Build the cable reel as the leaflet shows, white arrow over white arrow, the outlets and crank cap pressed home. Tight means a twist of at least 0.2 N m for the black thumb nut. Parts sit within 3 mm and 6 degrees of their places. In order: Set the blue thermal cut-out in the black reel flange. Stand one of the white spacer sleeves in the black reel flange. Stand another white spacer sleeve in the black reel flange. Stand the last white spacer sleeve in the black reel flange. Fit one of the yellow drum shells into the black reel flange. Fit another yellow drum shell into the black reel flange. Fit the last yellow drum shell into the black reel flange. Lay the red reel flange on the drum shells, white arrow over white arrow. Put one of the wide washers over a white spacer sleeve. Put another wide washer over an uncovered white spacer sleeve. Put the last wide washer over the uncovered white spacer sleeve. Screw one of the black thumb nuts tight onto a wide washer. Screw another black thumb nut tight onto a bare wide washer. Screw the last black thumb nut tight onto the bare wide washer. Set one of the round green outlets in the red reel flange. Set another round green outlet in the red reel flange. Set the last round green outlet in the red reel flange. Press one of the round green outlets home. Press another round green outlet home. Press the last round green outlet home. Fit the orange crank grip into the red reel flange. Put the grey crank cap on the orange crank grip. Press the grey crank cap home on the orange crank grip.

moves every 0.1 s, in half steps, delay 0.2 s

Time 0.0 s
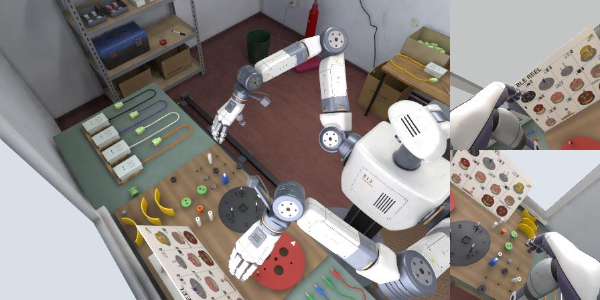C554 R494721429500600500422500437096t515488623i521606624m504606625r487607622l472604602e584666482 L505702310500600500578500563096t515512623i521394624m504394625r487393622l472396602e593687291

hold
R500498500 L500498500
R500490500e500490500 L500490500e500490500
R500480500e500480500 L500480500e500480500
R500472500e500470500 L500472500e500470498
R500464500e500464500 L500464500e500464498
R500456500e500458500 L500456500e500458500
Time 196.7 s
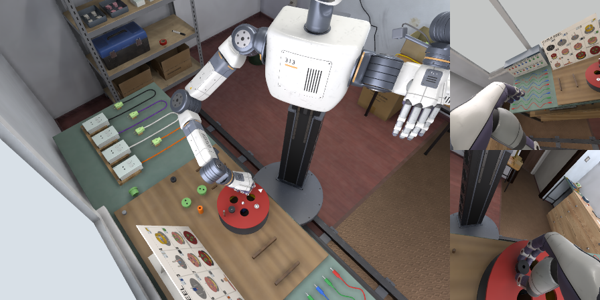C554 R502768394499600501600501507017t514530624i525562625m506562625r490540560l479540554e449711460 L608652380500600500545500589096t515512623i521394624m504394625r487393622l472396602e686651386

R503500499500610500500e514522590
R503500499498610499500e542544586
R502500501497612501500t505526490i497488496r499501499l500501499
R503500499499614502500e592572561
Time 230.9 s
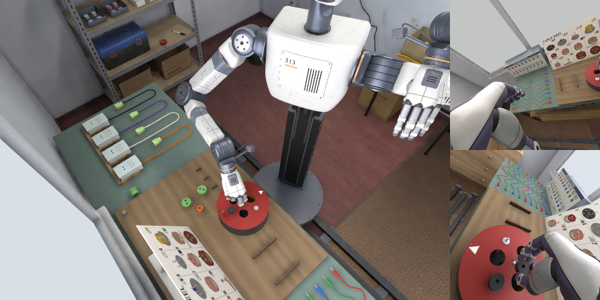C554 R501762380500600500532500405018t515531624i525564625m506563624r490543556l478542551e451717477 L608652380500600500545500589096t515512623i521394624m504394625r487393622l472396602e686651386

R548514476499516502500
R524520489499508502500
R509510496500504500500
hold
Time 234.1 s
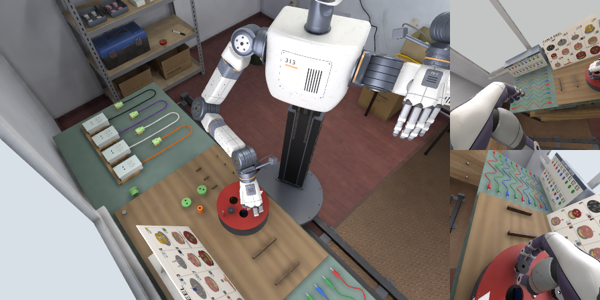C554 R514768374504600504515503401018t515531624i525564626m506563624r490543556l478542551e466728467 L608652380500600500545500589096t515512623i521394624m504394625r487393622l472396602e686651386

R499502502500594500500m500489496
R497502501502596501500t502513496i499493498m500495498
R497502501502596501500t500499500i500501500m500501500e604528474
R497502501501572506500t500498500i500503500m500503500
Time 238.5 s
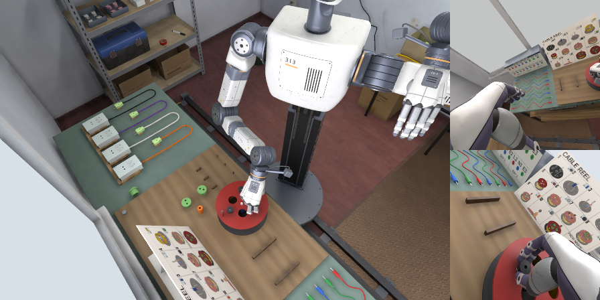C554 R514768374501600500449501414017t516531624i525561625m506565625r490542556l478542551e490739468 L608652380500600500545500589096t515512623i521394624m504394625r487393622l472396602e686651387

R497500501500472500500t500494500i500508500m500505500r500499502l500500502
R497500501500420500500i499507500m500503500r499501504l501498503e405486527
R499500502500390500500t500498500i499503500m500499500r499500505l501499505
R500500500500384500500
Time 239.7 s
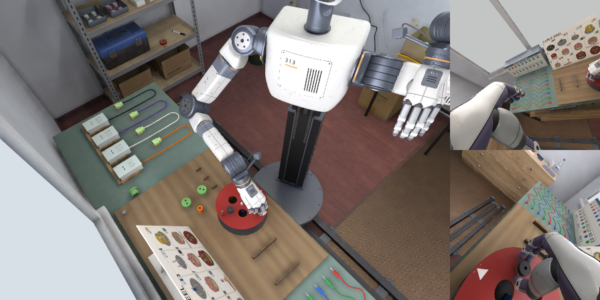C554 R514769375499600501573501431031t515524624i524570625m506570625r490541565l478539559e455717460 L608652380500600500545500589096t515512623i521394624m504394625r487393622l472396602e686651386

R501498498501386498500
R503498499501386498500
R503498499501384498500t500504500i500495500m500495500
R501498498501386498500
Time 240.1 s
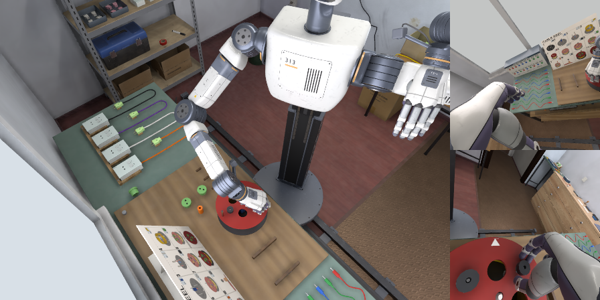C554 R514768374499600500600501504031t515524624i524570625m506570625r490541566l478539559e456709442 L608652380500600500545500589096t515512623i521394624m504394625r487393622l472396602e686651386

R501498498501408498500i500495500m500495500
R503498499501450498500t500503500i500495500m500495500
R500500500500484500500t500498500i500495500m500495500
Ri499500500m500495500
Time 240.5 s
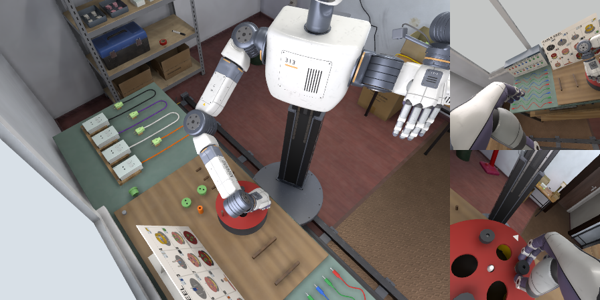C554 R514768374500600500569500573023t515527624i524565625m506565625r490541566l478539559e467704425 L608652380500600500545500589096t515512623i521394624m504394625r487393622l472396602e686651386

Rt499501500i499498499m501500500
R498500499t500512498i499493498m500496498r500500499l501500499
Rt501523494i498487496m500491495r500500497l501500497
R500500500500524500500t501520494i498488496
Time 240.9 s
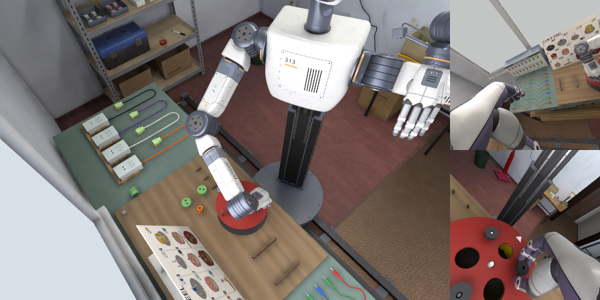C554 R515768374500600500563500578022t516525624i524564626m506561626r490541566l478539559e468704423 L608652380500600500545500589096t515512623i521394624m504394625r487393622l472396602e686651387

R500500500500568500500i498488496m500490496r500500497l501500497e461514546
R500500500500602500500t502519494i498487496m499490496r500500497
R499500502500614500500l500500498
R499500502500614500500t503523492i497487496m499489495r500500497l500500498
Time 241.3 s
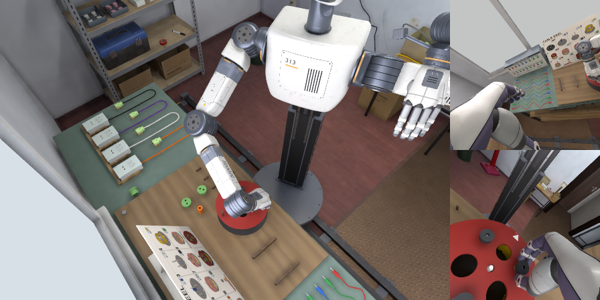C554 R514768374500600500579501562018t515529624i524563625m507561625r490541563l479540556e465705428 L608652380500600500545500589096t515512623i521394624m504394625r487393622l472396602e686651387

R500500500500612500500t505525491i497486495m500488494l500500498
R502500501498612499500t506527490i497485495m500487494r500501497l500501498
R503500502498610499500l500501498e507552597
R503500502498608499500r500501498e537572590
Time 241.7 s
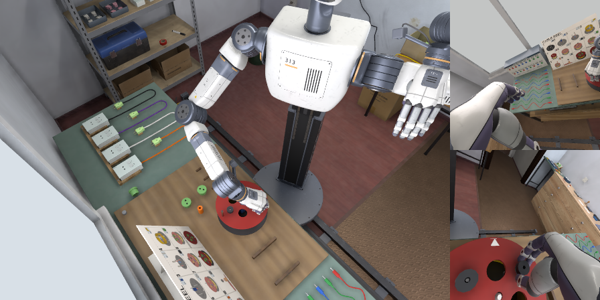C554 R514768374499600501599501484017t514529624i524562626m506560625r490540559l479540553e455711446 L608652380500600500545500589096t515512623i521394624m504394625r487393622l472396602e686651387

R503500502500610500500l500501499
R503500502499610502500e569568559
R503500502499612502500r499501499
R503500502500614500500
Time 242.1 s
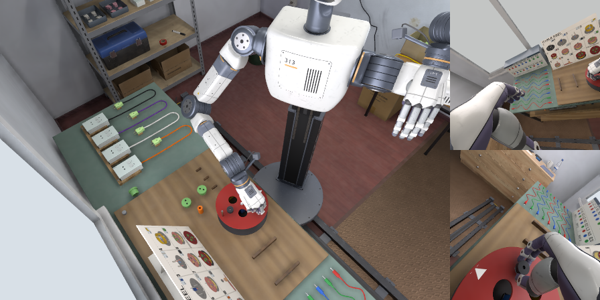C554 R514768374500600501558501418017t514529624i524562626m506561625r490541557l478541551e459722464 L608652380500600500545500589096t515512623i521394624m504394625r487393622l472396602e686651386

R504500500500616500500
R504498500501616503500t504517495i498490497m500492497
R504498500501616503500t501503500i500498500m500499500
R506498499501600503500t500498500i500502500m500502500e615516465
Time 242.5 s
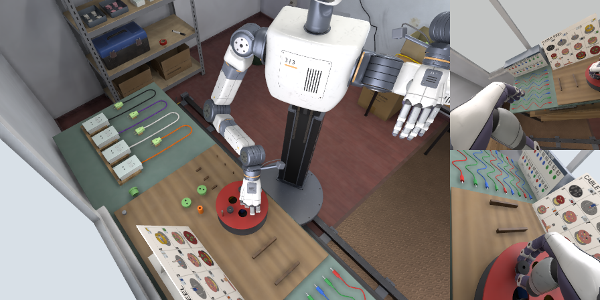C554 R514768374501600500479500402017t514529624i524561626m506560625r490542556l478541551e481736471 L608652380500600500545500589096t515512623i521394624m504394625r487393622l472396602e686651386

R507500500502556501500t500497500i500504500m500504500
R504500500502502501500t501494499i500509499m500507499r500499502l500499501
R502500501502444501500t501495500i499507499m500507499l500500503
R500500500502404501500t501498500m500506499r500499506l500499503
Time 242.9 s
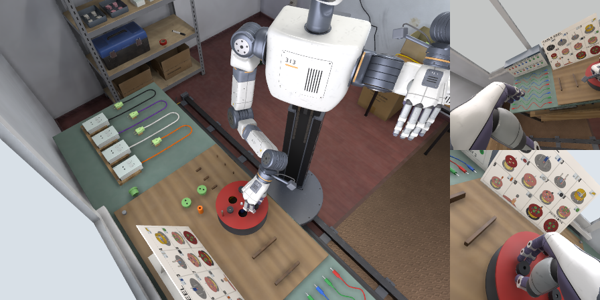C554 R514768374501600499424500436023t513526624i525564626m506564626r490542556l478541551e503741466 L608652380500600500545500589096t515512623i521394624m504394625r487393622l472396602e686651387

R499500502500388500500t501501500i499500500m500501500r500499504l501498505e368468525
R499500502500384500500l501499504
R499500502500386500500r500500502l501499504
R500500500501386498500l500500502
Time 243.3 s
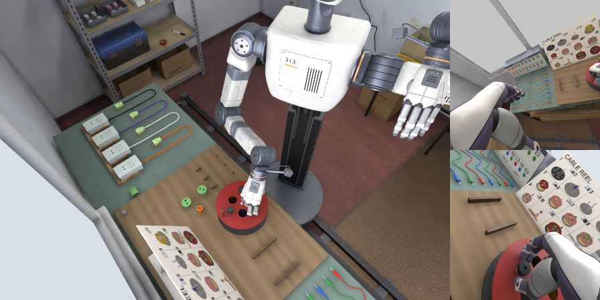C554 R515768374500600500471500404033t515523624i524571625m506571625r490541561l478540555e485737470 L608652380500600500545500589096t515512623i521394624m504394625r487393622l472396602e686651387

R500500500501388498500r500500502l500500502
R498500499501390498500r500500502
R498500499501390498500r500500502
R498500499499390497500e482458424
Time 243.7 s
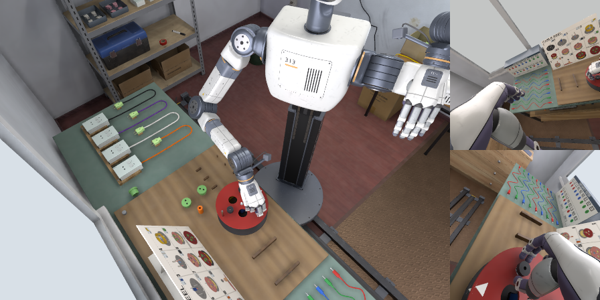C554 R515768374499600501550501413031t515524624i523570625m506570625r490540564l478539559e461724465 L608652380500600500545500589096t515512623i521394624m504394625r487393622l472396602e686651387

R500498500499386497500
R503498499501386498500
R501498498501384498500
R501500498503384499500t500504500i500495500m500496500
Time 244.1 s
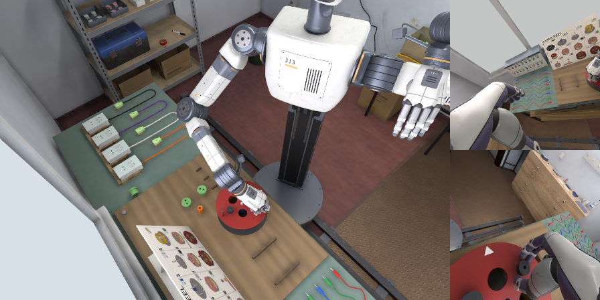C554 R514768375499600500597501475031t515524624i523570625m506570625r490540566l478539560e456714450 L608652380500600500545500589096t515512623i521394624m504394625r487393622l472396602e686651386

R501500498502384501500
R500498500502394501500i500495500m500496500
R500498500502434501500t500498500i500495500m500496500
R500498500502484501500i500495500m500496500
